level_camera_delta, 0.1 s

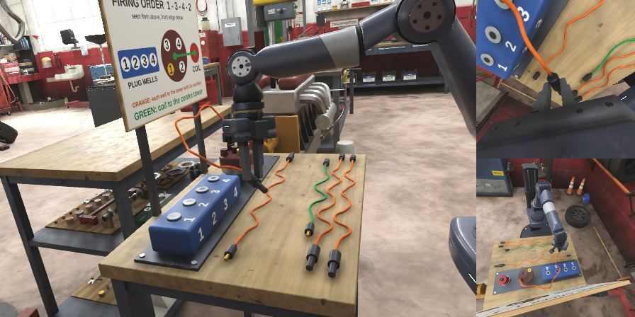R 3 280 714, -3 98 -21, 82 15 56, 21. Camera 1221, -3 32 95, 99 10 0

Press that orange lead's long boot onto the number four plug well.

R497487533519492515480
